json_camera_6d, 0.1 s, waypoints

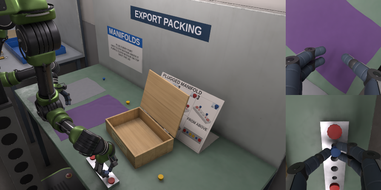R -157 338 987, -1 84 54, -72 37 -59, 10, tips 0 -12 145, 12 14 146, -12 15 146. L -461 61 1323, 36 81 46, -31 57 -76, 30, tips 0 24 146, 12 -22 146, -12 -23 147. Base. Camera 871, 1 -84 -54
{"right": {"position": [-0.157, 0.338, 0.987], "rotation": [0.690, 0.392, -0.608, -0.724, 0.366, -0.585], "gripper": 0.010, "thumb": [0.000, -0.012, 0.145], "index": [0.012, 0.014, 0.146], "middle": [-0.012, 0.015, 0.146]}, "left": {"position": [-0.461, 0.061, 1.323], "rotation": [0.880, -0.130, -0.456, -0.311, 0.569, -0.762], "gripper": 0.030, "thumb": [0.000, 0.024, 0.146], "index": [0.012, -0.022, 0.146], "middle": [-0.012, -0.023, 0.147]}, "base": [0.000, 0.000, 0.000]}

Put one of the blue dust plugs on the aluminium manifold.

{"right": {"position": [-0.157, 0.338, 0.986], "rotation": [0.694, 0.395, -0.602, -0.720, 0.367, -0.589], "gripper": 0.000, "thumb": [0.000, -0.002, 0.141], "index": [0.012, 0.006, 0.143], "middle": [-0.012, 0.005, 0.143]}, "left": {"position": [-0.461, 0.061, 1.323], "rotation": [0.880, -0.129, -0.456, -0.312, 0.567, -0.762], "gripper": 0.029, "thumb": [0.000, 0.024, 0.146], "index": [0.012, -0.023, 0.146], "middle": [-0.012, -0.023, 0.146]}, "base": [0.000, 0.000, 0.000]}
